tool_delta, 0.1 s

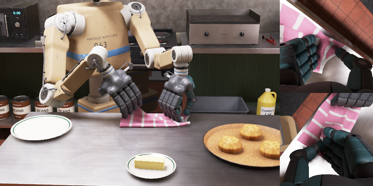R -47 622 1550, 49 87 8, 50 -20 -84, 0, tips 0 -17 180, 43 3 183, 14 3 183, -14 3 183, -43 3 183. L 171 664 1589, -1 100 1, 83 0 55, 52, tips 0 39 180, 43 -39 183, 14 -39 183, -14 -39 183, -43 -39 183. Camera 1592, 0 34 94, 100 1 0

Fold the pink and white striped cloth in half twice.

R500500500500500500501t500522490i500490495m500490495r500490495l500490496 L501503502500500500503t500498499i500502500m500501501r500499500l500496500
